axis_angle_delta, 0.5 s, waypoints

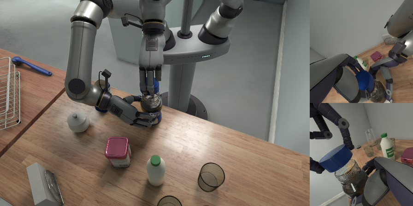R 511 -282 86, -35 77 -53, 92 38 -6, 68, tips 16 6 137, 26 92 138, 6 89 138, -15 85 134. L 502 -278 205, 10 0 -99, -97 21 -10, 55, tips 16 -16 137, 26 -88 138, 6 -88 138, -11 -28 71. Camera 928 -320 654, -61 8 -79, 16 99 -2

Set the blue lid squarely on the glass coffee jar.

right position: 0.0 0.0 0.0; rotation: -0.35 0.90 -0.26 0.1; gripper: 5.3; thumb: 0.4 4.3 -0.8; index: -0.2 -2.7 -0.4; middle: 0.0 -1.7 -0.4; ring: 0.1 -0.5 -0.1
left position: -0.7 0.1 -1.1; rotation: -0.03 -1.00 -0.03 6.0; gripper: 4.0; thumb: 0.4 -4.1 -1.2; index: -0.2 2.2 -0.4; middle: 0.0 2.2 -0.6; ring: 0.0 0.0 0.0
